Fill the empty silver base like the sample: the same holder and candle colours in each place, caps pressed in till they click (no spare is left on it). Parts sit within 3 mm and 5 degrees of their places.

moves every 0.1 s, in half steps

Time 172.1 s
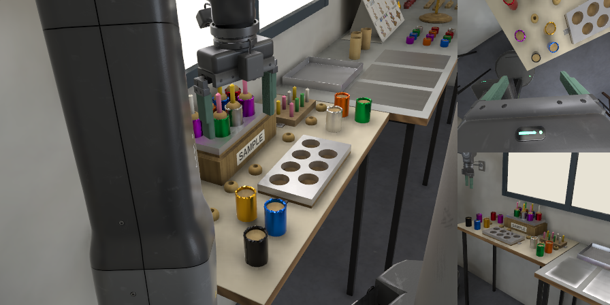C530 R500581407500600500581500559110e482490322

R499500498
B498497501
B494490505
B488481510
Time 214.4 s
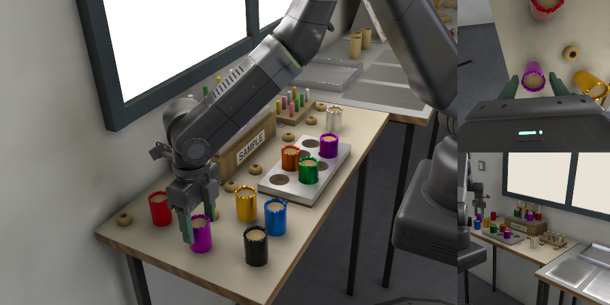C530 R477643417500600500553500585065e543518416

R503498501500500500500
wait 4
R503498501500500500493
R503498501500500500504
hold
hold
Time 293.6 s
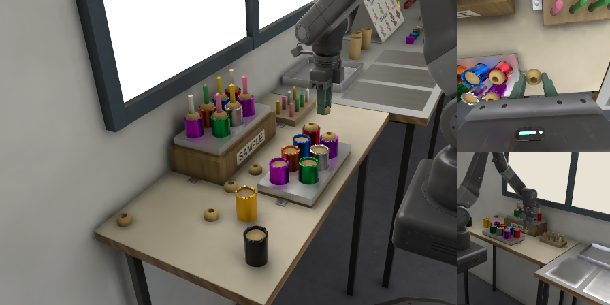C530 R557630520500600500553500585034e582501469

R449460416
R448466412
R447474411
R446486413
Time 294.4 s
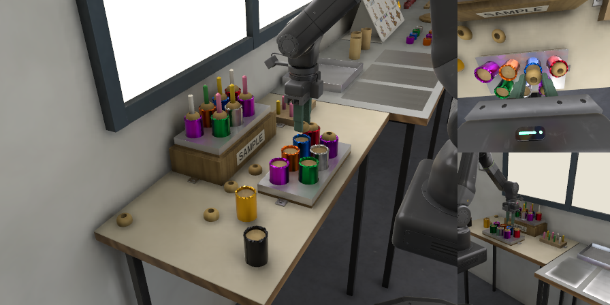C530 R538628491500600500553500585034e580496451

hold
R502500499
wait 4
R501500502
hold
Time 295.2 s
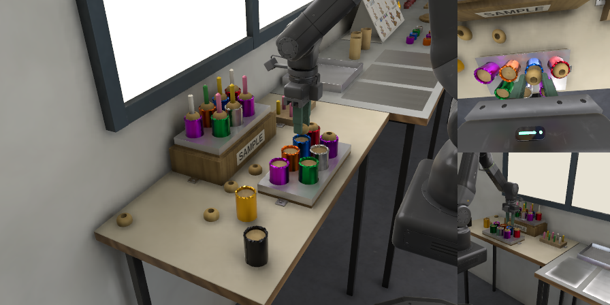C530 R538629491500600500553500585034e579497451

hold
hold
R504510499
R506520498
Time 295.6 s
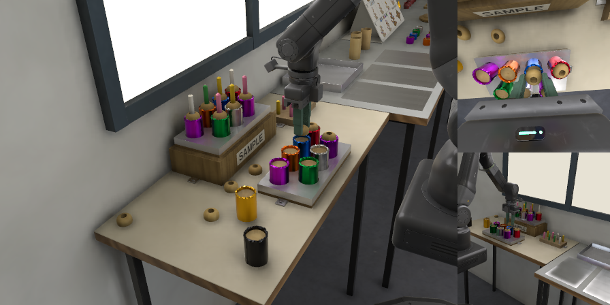C530 R539630491500600500553500585034e578497452

R504522499
R502516499
R500514500
R502512499
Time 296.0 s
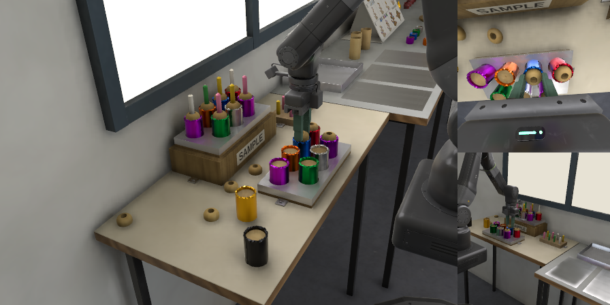C530 R539634491500600500553500585034e575499453

R501508497
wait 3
R502500499500500500510
R502500499500500500506
hold
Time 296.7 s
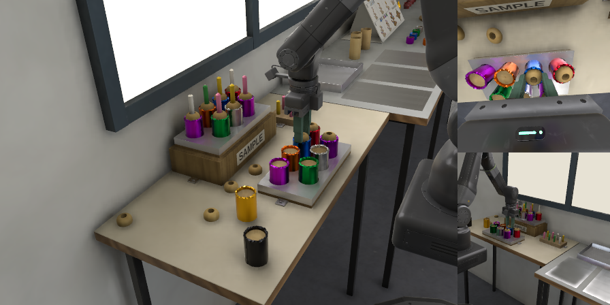C530 R539635491500600500553500585034e574499454

hold
hold
hold
R500492500
R500480500
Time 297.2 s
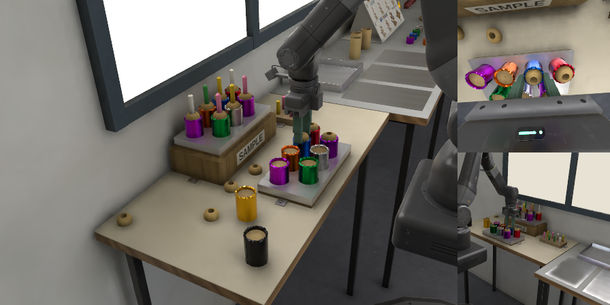C530 R539635491500600500553500585040e574499454

R502478499500500500482
hold
R502496499
hold
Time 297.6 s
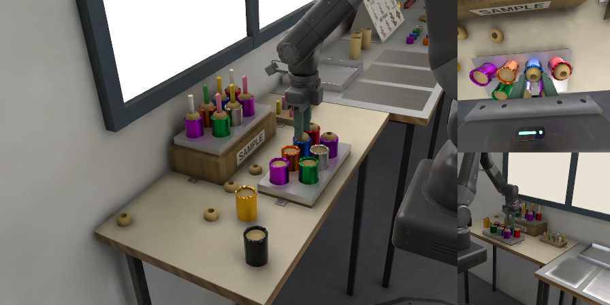C530 R539632491500600500553500585024e577498452

hold
hold
R500502500
R500508500
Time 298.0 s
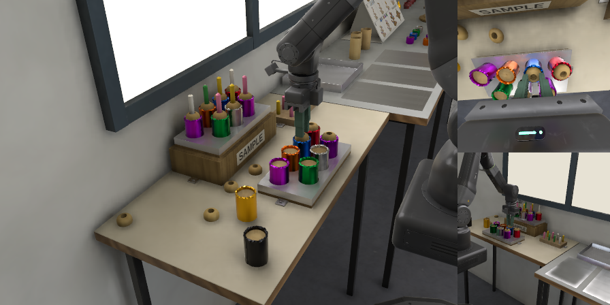C530 R539632491500600500553500585022e577498453

R500512500
R502512499
R502516499
R501518497
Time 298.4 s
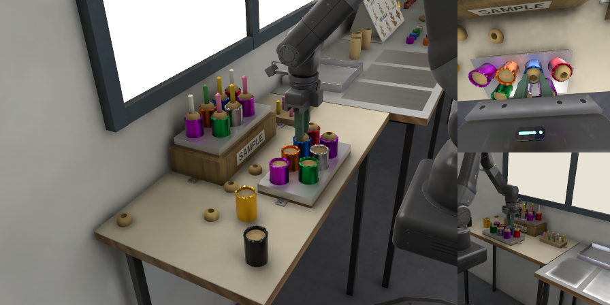C530 R539633491500600500553500585022e576498453

R501520497
hold
hold
R501496497
R494474496500500500530
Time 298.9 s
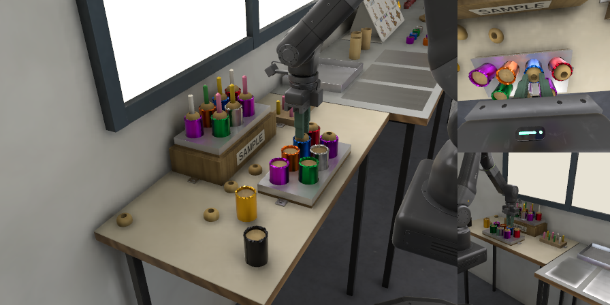C530 R539632491500600500553500585022e576498453

R462466490
R430478482
R411508476
R410536475
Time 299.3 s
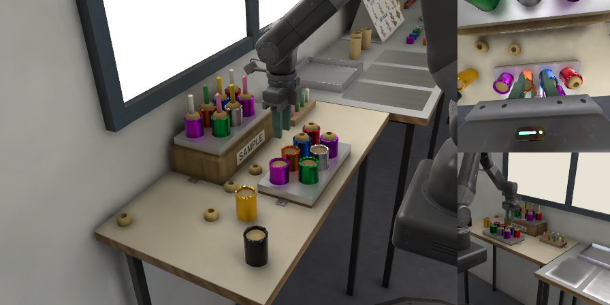C530 R523630487500600500553500585047e572499450

R415552477
R425558480
R447554487
R471546491
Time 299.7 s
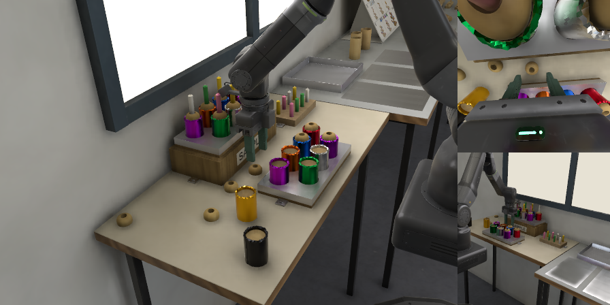C530 R510641484501600500553499585053e556508452

R490526495
hold
hold
hold
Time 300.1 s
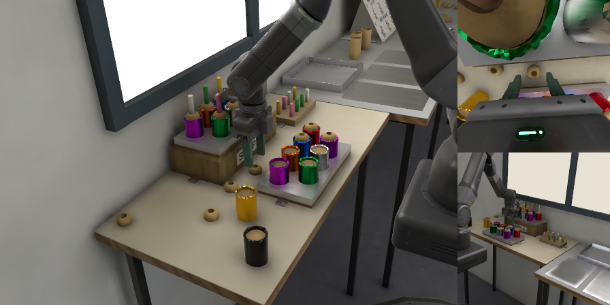C530 R508644483500600500553500585053e553510452

hold
R501514502
R501530502
R503536501
R502528499
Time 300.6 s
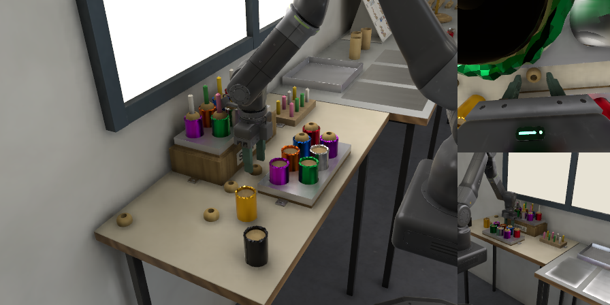C530 R508650484500600500553500585053e549513453

R502516499
hold
hold
R502498499500500500475
hold
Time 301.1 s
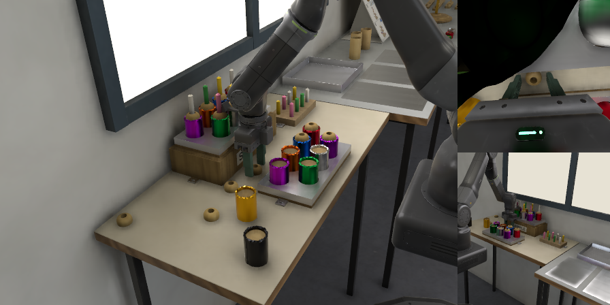C530 R508652483500600500553500585053e548515454

hold
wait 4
R502498499500500500492
hold
hold
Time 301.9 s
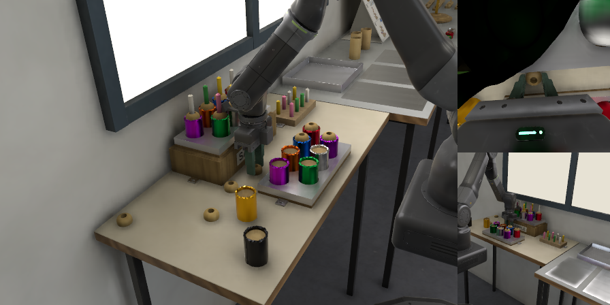C530 R508652483500600500553500585034e548515454

R503478501
R503454501
R509430497
R519418493
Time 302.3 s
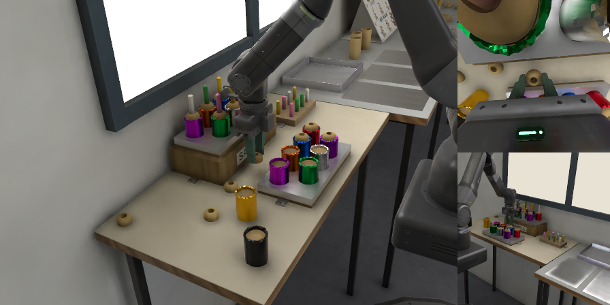C530 R509641483500600500553500585034e554510452

R537418491
R555428487
R572452481
R581474478
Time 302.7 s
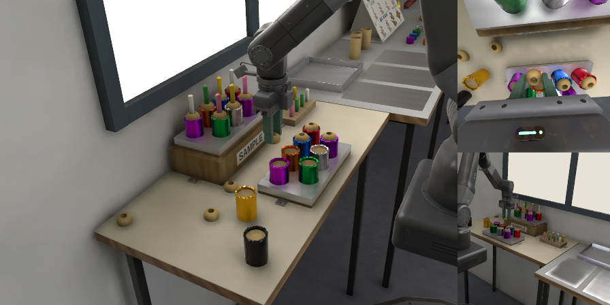C530 R522628480500600500553500585034e570500447

R568496482
R547508488
R521510495
hold
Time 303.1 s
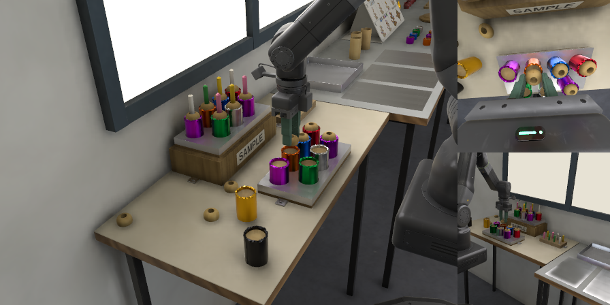C530 R530629477500600500553500585034e576497445

R502500499
hold
R500500500
R500510500
R500520500
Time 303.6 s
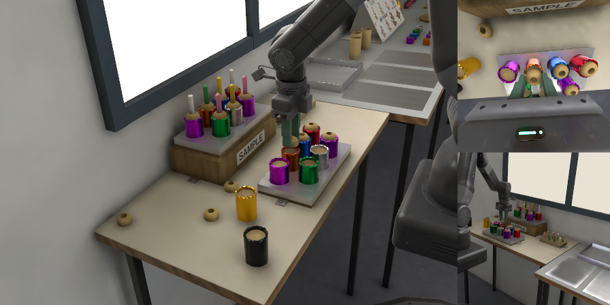C530 R530630477500600500553500585034e575497445

R499520498
R502516499
R502514499
R502514499
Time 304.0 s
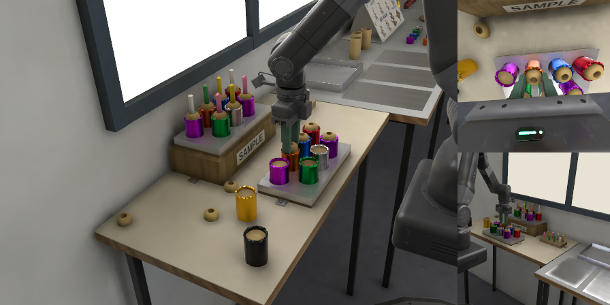C530 R530634477500600500553500585034e572499446

hold
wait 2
R502500499500500500510
R502500499500500500506
hold
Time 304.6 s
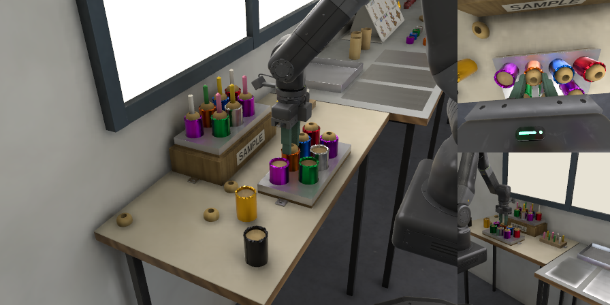C530 R530635477500600500553500585035e571499447

hold
R500498500
R500486500
R502476499
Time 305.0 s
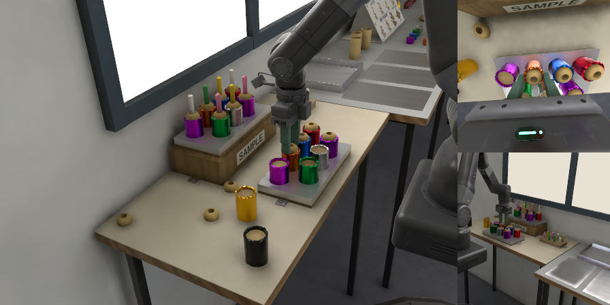C530 R530633477500600500553500585040e572499446

R502480499
hold
hold
R502500499500500500482
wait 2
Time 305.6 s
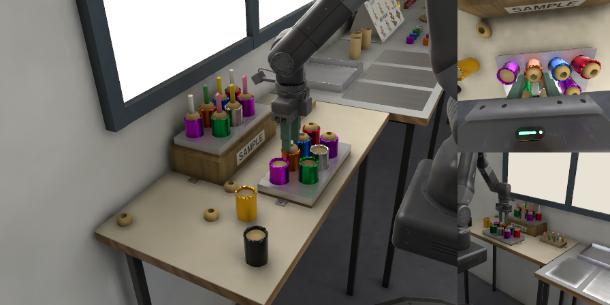C530 R530632477500600500553500585040e574498446

hold
hold
hold
hold
R500504500
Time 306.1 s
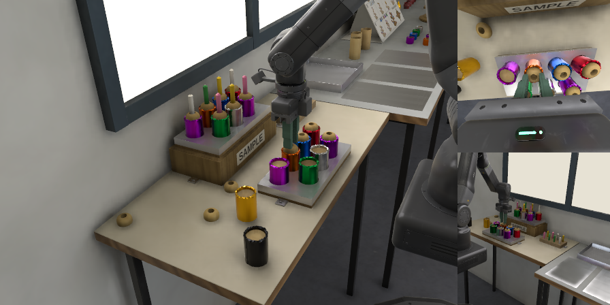C530 R530632477500600500553500585022e574498446

R500510500
R502512499
R502514499
R502518499
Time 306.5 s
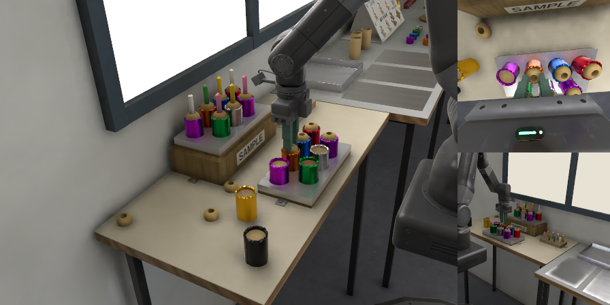C530 R530633477500600500553500585022e573498446

R502520499
hold
hold
R502492499
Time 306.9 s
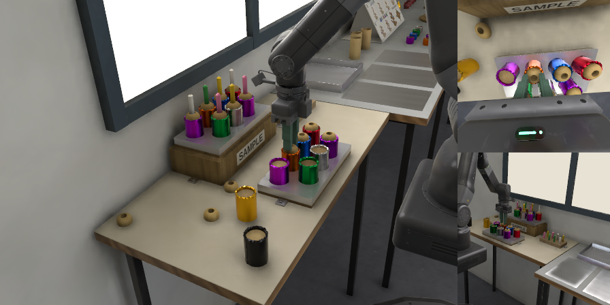C530 R530633477500600501553500585022e573498446

R495466493498500501530
R470448475
R443450452500500500500
R424480440
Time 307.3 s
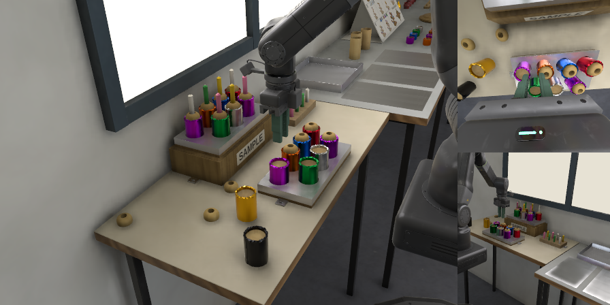C530 R521624471500600500553500585027e577496442

R417510434
R415532433
R417540434
R417542434
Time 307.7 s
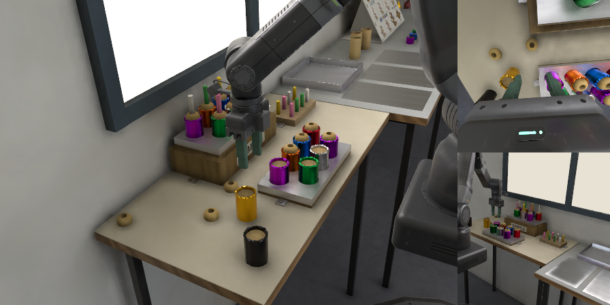C530 R505629458501600500553499585052e563502437

R419542433
R420544435
R425546439
R441544453
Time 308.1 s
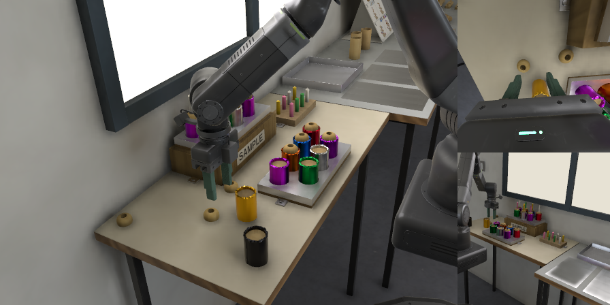C530 R485641443501600500553499585052e548512430

R461536467
R482520485
hold
hold
